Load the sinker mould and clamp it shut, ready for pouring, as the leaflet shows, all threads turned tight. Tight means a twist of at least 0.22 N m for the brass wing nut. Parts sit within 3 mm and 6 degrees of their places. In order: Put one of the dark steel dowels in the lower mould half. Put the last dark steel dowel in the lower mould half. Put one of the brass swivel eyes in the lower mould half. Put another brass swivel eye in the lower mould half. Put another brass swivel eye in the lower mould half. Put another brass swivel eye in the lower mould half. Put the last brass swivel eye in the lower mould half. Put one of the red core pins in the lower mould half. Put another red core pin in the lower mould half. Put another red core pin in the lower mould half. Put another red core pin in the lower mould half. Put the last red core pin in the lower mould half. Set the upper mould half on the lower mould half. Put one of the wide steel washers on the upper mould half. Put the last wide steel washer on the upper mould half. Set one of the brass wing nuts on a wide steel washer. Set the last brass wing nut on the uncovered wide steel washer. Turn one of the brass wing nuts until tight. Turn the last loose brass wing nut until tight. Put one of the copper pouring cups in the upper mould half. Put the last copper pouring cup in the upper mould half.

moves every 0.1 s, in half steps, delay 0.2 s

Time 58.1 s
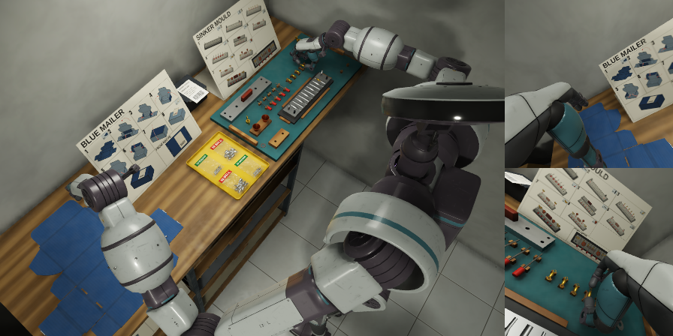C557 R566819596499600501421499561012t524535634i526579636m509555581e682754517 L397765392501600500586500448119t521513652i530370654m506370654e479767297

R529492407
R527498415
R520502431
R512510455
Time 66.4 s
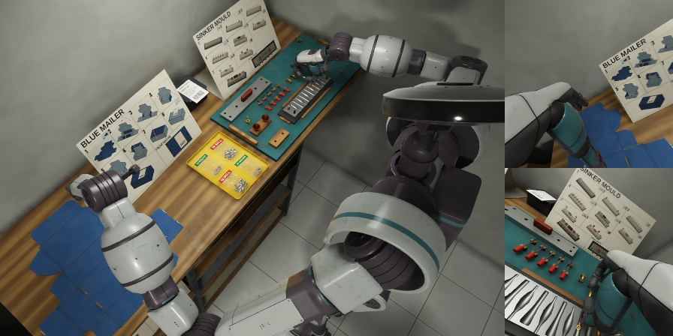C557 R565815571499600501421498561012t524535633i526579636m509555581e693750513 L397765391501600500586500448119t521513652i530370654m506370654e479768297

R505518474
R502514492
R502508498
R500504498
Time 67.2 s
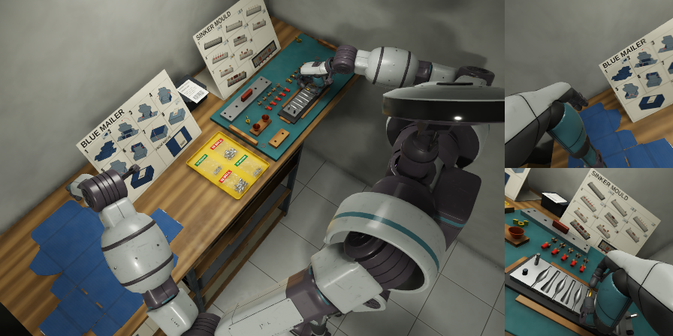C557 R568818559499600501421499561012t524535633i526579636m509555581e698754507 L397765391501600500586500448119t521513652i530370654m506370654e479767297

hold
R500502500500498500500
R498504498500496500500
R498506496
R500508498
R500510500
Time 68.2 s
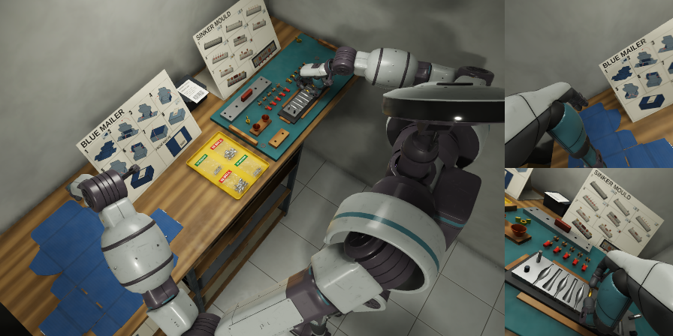C557 R567820559499600501420499560012t524535634i526579635m509555581e698754507 L397765391501600500586500448119t521513652i530370654m506370654e479767297

R500502500502500500500t500501499i500498499
Rt500499500i500501500m500499500
Rm500499500
Rt500499500
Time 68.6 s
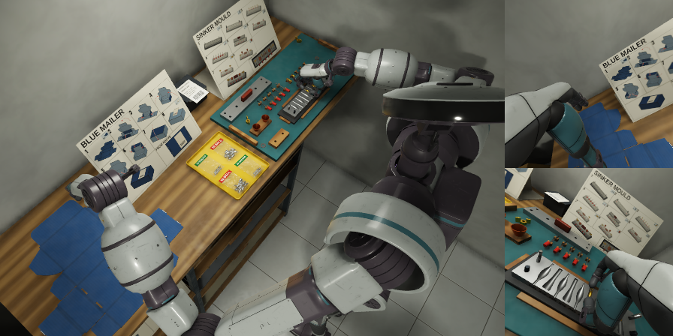C557 R567820559499600502420498560012t524535634i526579635m509555581e698754506 L397765391501600500586499448119t521513652i530370654m506370654e479767297

R500500500t500498500i500502500
R500494500t500497500i499503500
R498486504498500500500i499504500
R489482521t500499500i500503500m500500504
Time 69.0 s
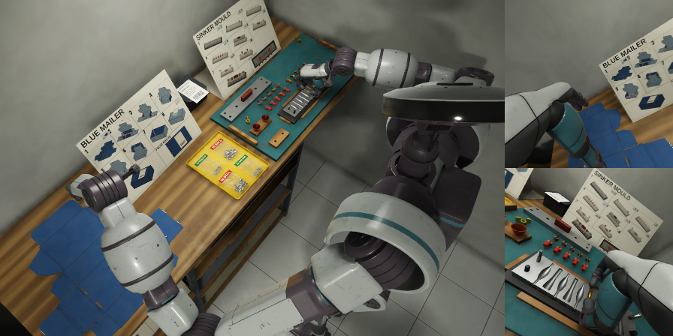C557 R568820559499600502420498560014t524533633i526580635m509554581e698754506 L397765391501600500586500448119t521513652i530370654m506370654e479767297

R480484545t500501500i500502500m500500507
R466490570m500500508
R457498588m500500507e441472557
R457504592500502500500t500501500e437484549
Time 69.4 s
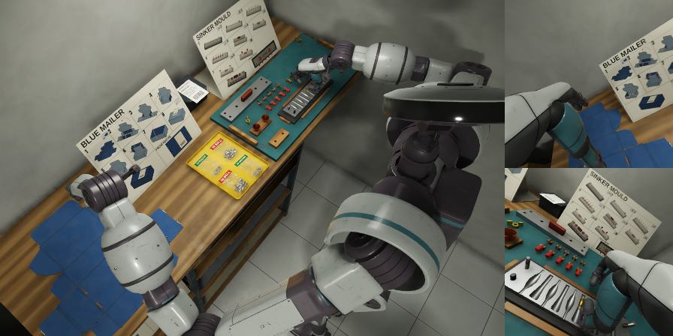C557 R565817565499600501420499560017t524532633i526584635m509554586e695752510 L397765391500600500586500448119t521513652i530370654m506370654e479767297

R464510582m500500503e442508531
R473516553
R489526523
R495518510
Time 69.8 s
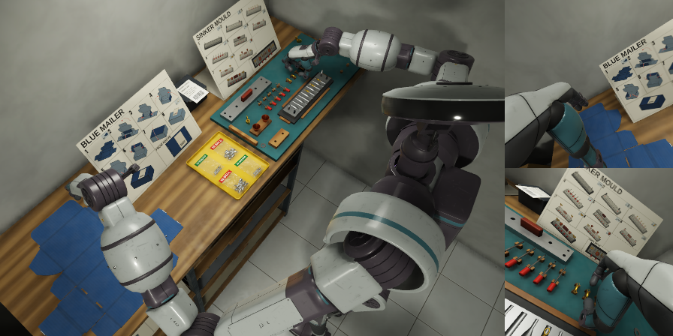C557 R556818583500600500420500561016t524532633i526584635m509554592e682749520 L397765392500600500586500448119t521513652i530370654m506370654e479767297

R498508504
hold
R500502500
hold
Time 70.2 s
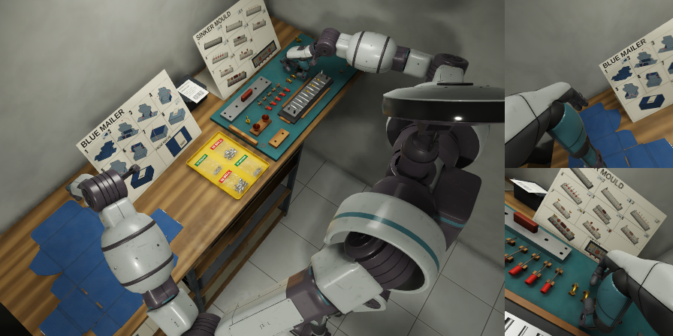C557 R555821585499600500420499561016t524532633i526584635m509554593e679753520 L397765391500600500586500448119t521513652i530370654m506370654e479767297

hold
hold
R500504500500502500500
R500508500
R500514498
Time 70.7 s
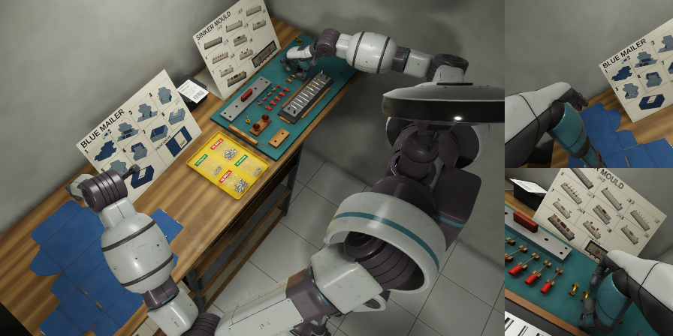C557 R555821585499600501421499561016t524532633i526584635m509554593e679753520 L397765391501600500586500448119t521513652i530370654m506370654e479767297

R500518500502500502500
R500516500
R500506500
hold
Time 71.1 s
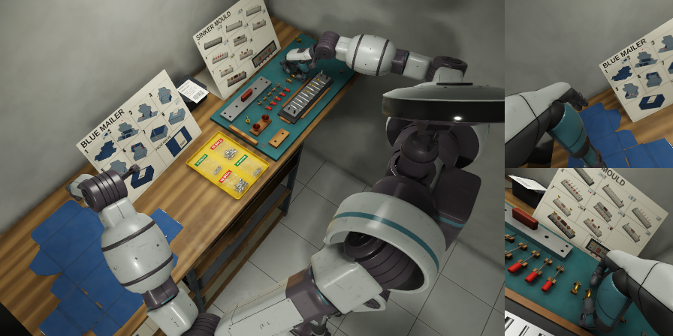C557 R555825585498600501421498561016t524532633i526584635m509554593e679755519 L397765391501600500586500448119t521513652i530370654m506370654e479767297

hold
Rt500501500i500498500
Rt500505500i501495500 L500500500
hold
Ri501495500
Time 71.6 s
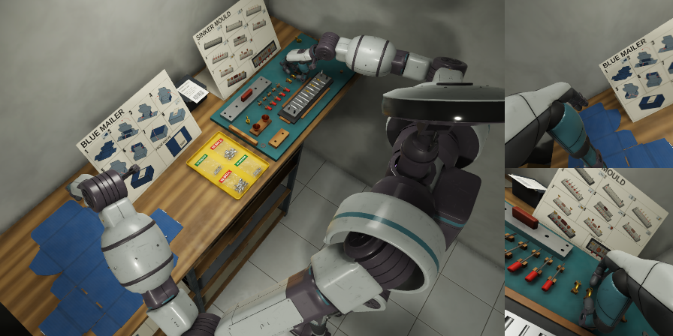C557 R555825585498600501421498561015t524533633i526583635m509554593e679755519 L397765391501600500586500448119t521513652i530370654m506370654e479767297

Rt500498500i500499500
Rt500500499i500498499m500500498
Rt500501498i500497498m500499496
Rt500503499i500496499
Rm500500496
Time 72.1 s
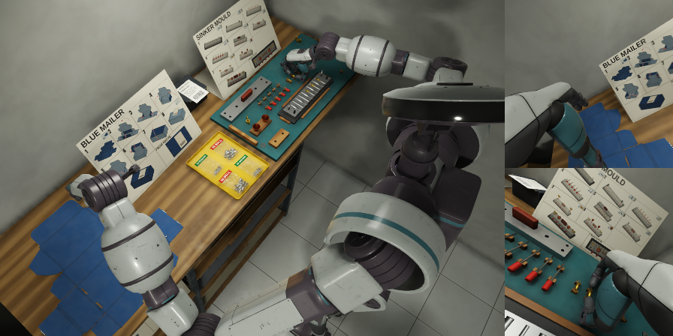C557 R555825585498600501421498561011t524535633i526579635m509554592e679755519 L397765391501600500586500448119t521513652i530370654m506370654e479767297

Rm500500496
Rm500500496
R500500500m500500496
R500492500
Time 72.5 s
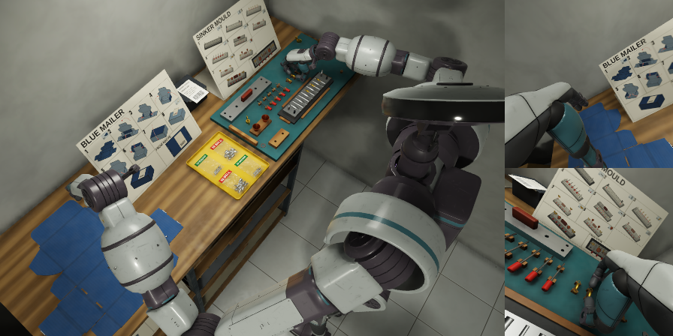C557 R555825585498600501421498561011t524535633i526579635m509554587e679755519 L397765391501600500586500448119t521513652i530370654m506370654e479767297

R500480498m500501497
R503468488
R505462472
R511468447
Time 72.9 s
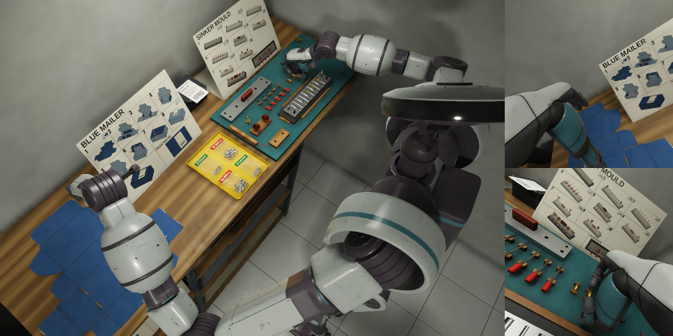C557 R555823585498600501421498561011t524535634i526579636m509554583e679754519 L397765392501600500586500448119t521513652i530370654m506370654e479767297

R514476421498500498500
R517488403
R517492399
R517498407
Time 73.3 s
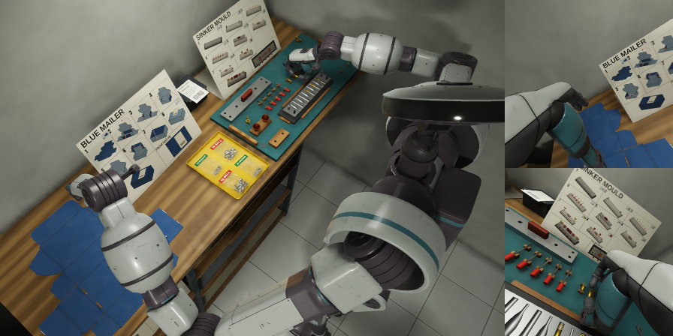C557 R557816574498600501421498561011t524535634i526579636m509554581e686748518 L397765391501600500586500448119t521513652i530370654m506370654e479767297

R514500421
R509510446
R503518472
R501516490
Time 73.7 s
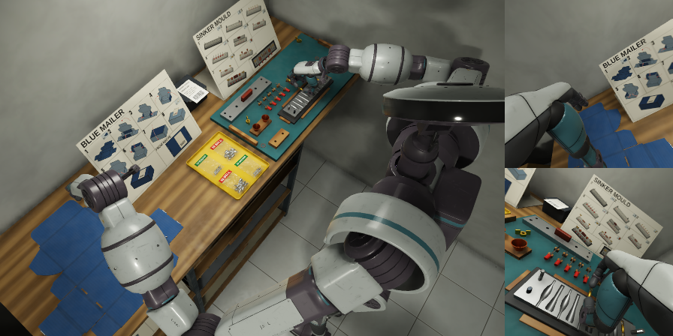C557 R560815555499600501421498561011t524535634i526579636m509554581e694750512 L397765391501600500586500448119t521513652i530370654m506370654e479767297

R500508498
hold
hold
hold
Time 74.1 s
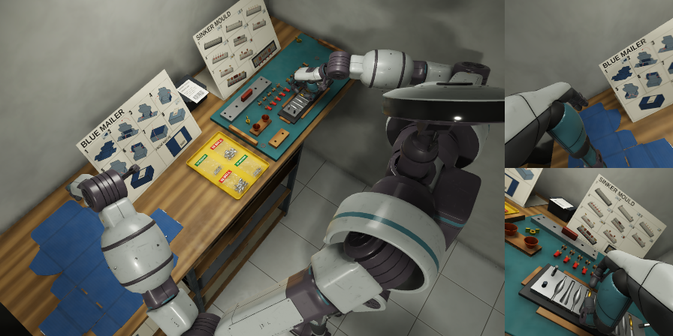C557 R561818551499600501421499561011t524535634i526579636m509554581e695752510 L397765392501600500586500448119t521513652i530370654m506370654e479767297

hold
hold
R500502498
R500504496
R500506496500498500500
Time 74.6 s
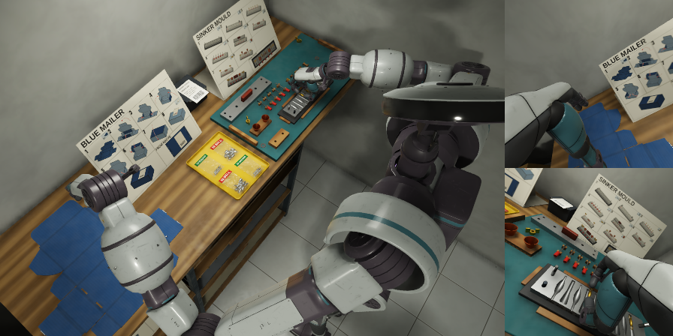C557 R561818551499600501421499561011t524535634i526579636m509554581e695752510 L397765391501600500586500448119t521513652i530370654m506370654e479767297

R498508500
R500510500
R500510500
R500508500
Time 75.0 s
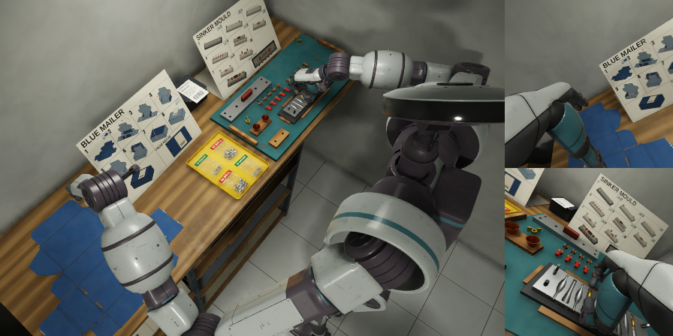C557 R561819550499600501421499561011t524535634i526579636m509554581e695752510 L397765391501600500586500448119t521513652i530370654m506370654e479767297

hold
hold
R500500500
hold
hold
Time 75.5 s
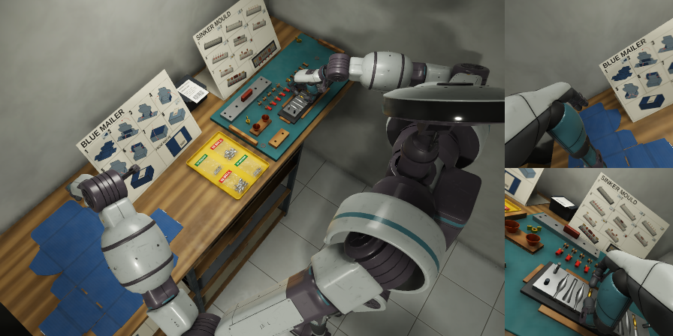C557 R561820550499600501421499561012t524535634i526579635m509554581e694753510 L397765391501600500586500448119t521513652i530370654m506370654e479767297

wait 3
Rt500502499i500498499
R500500500502500502500t500501500i500499500
Rt500499500i500501500
hold
Rt500498500i500502500
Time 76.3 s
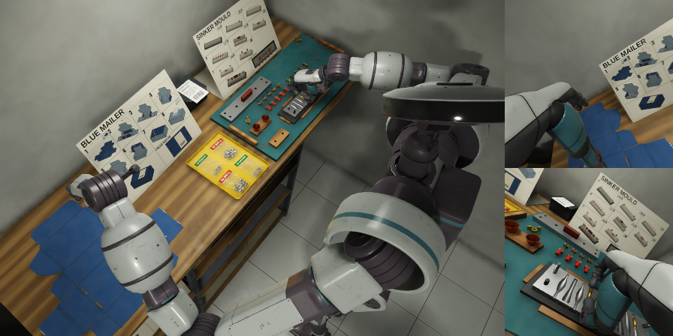C557 R561820550498600501421498561012t524535634i526579635m509554581e695753509 L397765391501600500586500448119t521513652i530370654m506370654e479767297

Rt500497500i499505500m500500505
R500494500500500498500t500499500m500500508
R500486502498500498500m500500507
R493482516m500500505
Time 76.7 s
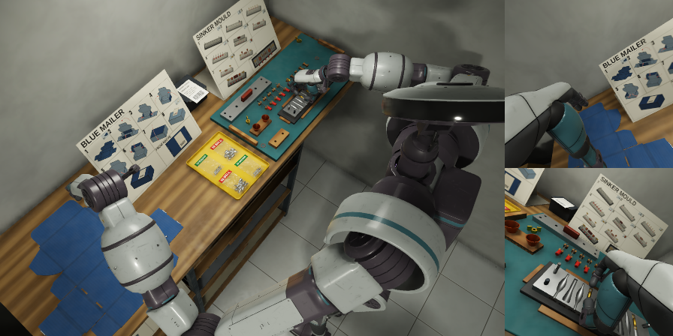C557 R561820550498600502421497561015t524532634i526581635m509554583e695753509 L397765391501600500586500448119t521513652i530370654m506370654e479767297

R488484533m500500503
R479490555m500500503
R472498571
R468500580
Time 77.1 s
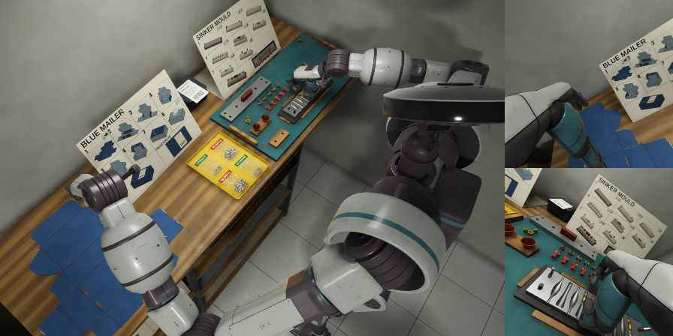C557 R560817554499600501421499561016t524532634i525584635m509554591e693751512 L397765391500600500586500448119t521513652i530370654m506370654e479767297

R468504580
R472506573
R479514557
R486520535
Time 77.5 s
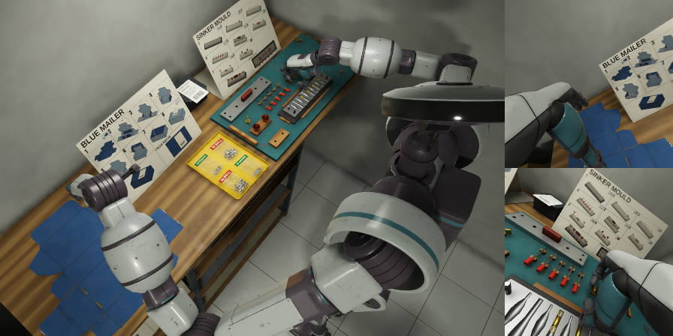C557 R553817570499600500420499561016t524532634i525584635m509554593e683750519 L397765392501600500586499448119t521513652i530370654m506370654e479767297

R493522514
R500516504502502500500
R500508502
hold
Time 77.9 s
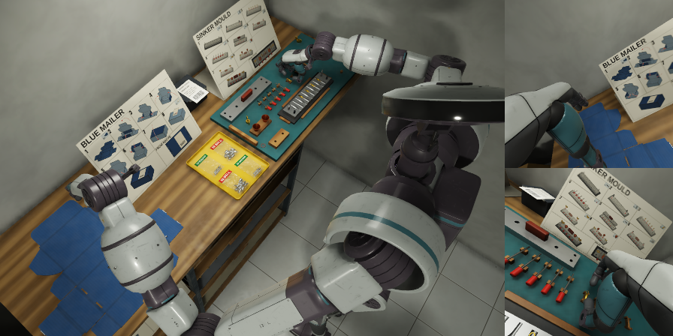C557 R550821578499600500420499561016t524532634i525584635m509554593e677755520 L397765392501600500586499448119t521513652i530370654m506370654e479767297

hold
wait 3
R500502500
R500508500500500502500
R500514500
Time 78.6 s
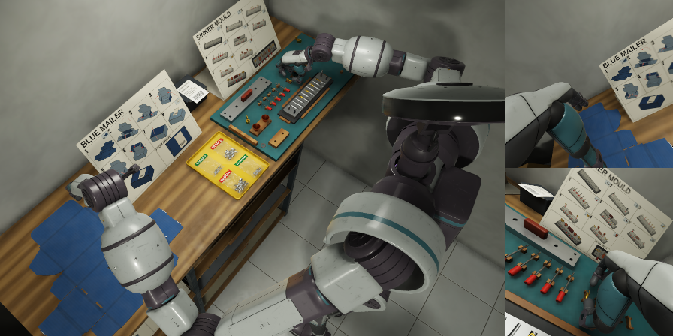C557 R550822579499600501421499561016t524532634i525584635m509554593e677755519 L397765391501600500586500448119t521513652i530370654m506370654e479767297

R500518500
R500512500
hold
R502500500
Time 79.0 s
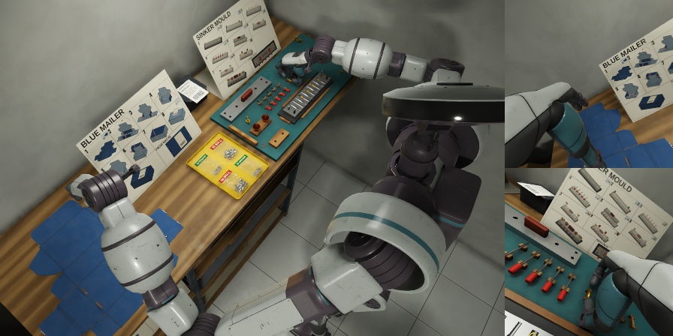C557 R550824579498600501421498561016t524532634i525584635m509554593e677757519 L397765391501600500586500448119t521513652i530370654m506370654e479767297

hold
Rt500502500i500498500
Rt500505500i501495500
Ri501495500
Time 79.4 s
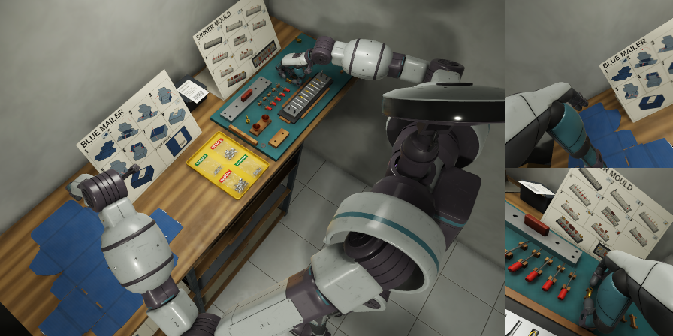C557 R550825579498600501421498561016t524532634i525584635m509554593e677757518 L397765391501600500586500448119t521513652i530370654m506370654e479767297

Ri501495500
Rt500498499i500499499
Rt500500498i500497498m500500498
Rt500502498m500499496
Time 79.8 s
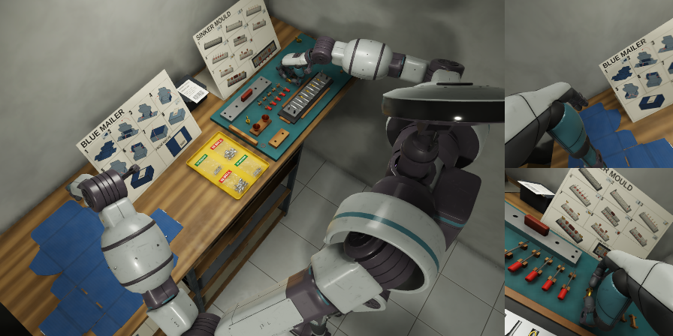C557 R550825579498600501421498561011t524536634i526580636m509554593e677757518 L397765391501600500586500448119t521513652i530370654m506370654e479767297

Ri500497499
Rt501503499m500500496
Rt500502500i500498500m500500496
Rt500501500
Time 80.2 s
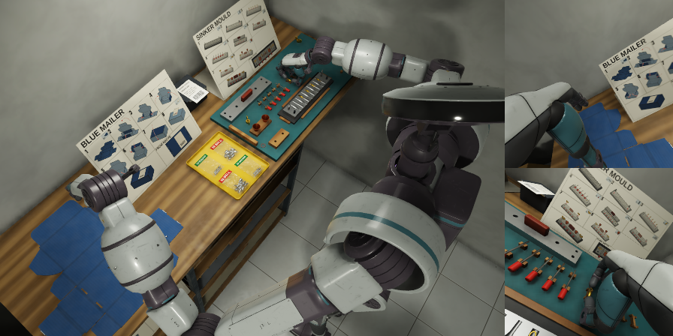C557 R550825579498600501421498561011t524535633i526579635m509553589e677757518 L397765391501600500586500448119t521513652i530370654m506370654e479767297

R500498500m500501498
R500492500
R500480498t500502499i500497499
R501468488
